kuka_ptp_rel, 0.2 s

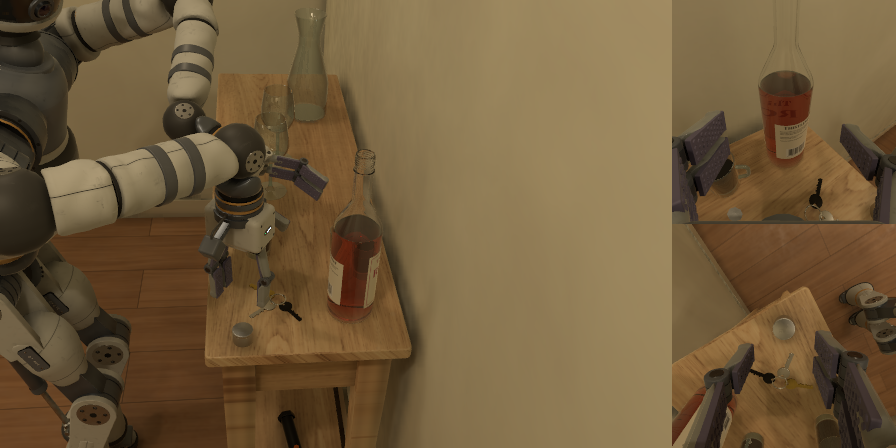R joints 154 60 46 109 -69 -84 -21, 372 -315 109, 0 0 -100, -86 51 0, 56. L joints 132 -6 67 102 -150 -56 111, 466 -200 171, 78 -53 -34, -56 -83 1, 102. Torso joints 415. Camera 379 -1049 780, 13 79 -60, 99 -12 6

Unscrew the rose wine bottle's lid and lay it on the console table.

R: PTP_REL {A1 0.10, A2 -0.06, A3 0.04, A4 -0.10, A5 0.11, A6 -0.12, A7 -0.05}
L: PTP_REL {A1 0.24, A2 0.28, A3 0.11, A4 0.56, A5 0.08, A6 -0.22, A7 0.08}
